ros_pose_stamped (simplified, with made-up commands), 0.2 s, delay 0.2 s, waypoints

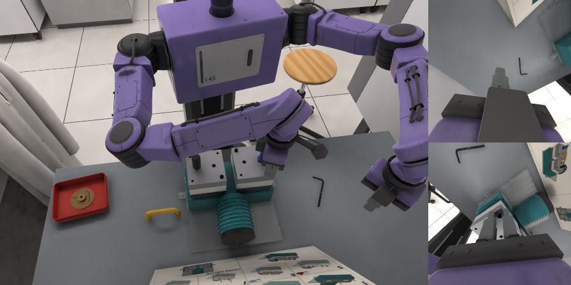R 452 1 172, 0 1 -100, 82 -57 0, 18. L 613 176 181, 0 0 -100, -88 -48 0, 0. Base. Camera 770 -243 807, -56 17 -81, 30 95 -1
right_pose: {position: {x: 0.4518, y: 0.0008, z: 0.1719}, orientation: {x: -0.885, y: -0.466, z: -0.003, w: 0.002}}
right_gripper: {position: 0.0184}
left_pose: {position: {x: 0.6127, y: 0.1758, z: 0.1812}, orientation: {x: 0.859, y: -0.512, z: 0.003, w: 0.001}}
left_gripper: {position: 0.0000}
base: {forward: 0.0000, left: 0.0000, turn_left: 0.000}

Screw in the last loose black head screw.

right_pose: {position: {x: 0.4510, y: 0.0007, z: 0.1707}, orientation: {x: -0.872, y: -0.490, z: -0.002, w: 0.002}}
right_gripper: {position: 0.0004}
left_pose: {position: {x: 0.6121, y: 0.1749, z: 0.1808}, orientation: {x: 0.859, y: -0.512, z: 0.002, w: 0.002}}
left_gripper: {position: 0.0009}
